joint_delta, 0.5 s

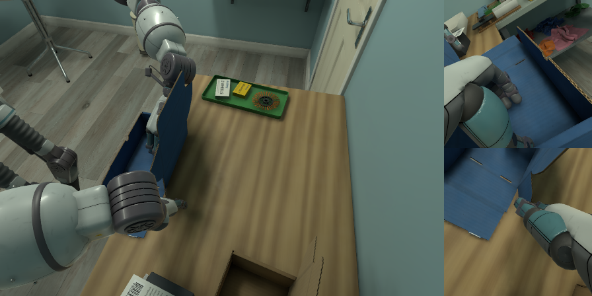R joints 83 41 -67 78 79 -81 -54, 769 -279 869, -2 -41 -91, 7 91 -41, 35, tips 72 128 92, 38 178 119, 6 189 126. L joints 84 41 -83 92 102 -56 -51, 645 56 824, -9 -2 -100, 3 100 -3, 61, tips 21 -17 153, 29 -98 154, 6 -99 155. Torso joints 495. Base. Camera 972 -471 1529, -14 61 -78, 97 23 0

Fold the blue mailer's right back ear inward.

R445590503686485527645499t500500500i501500500m500500500 L490497500487509500487485t501493500i500500500m500502501 B500500500
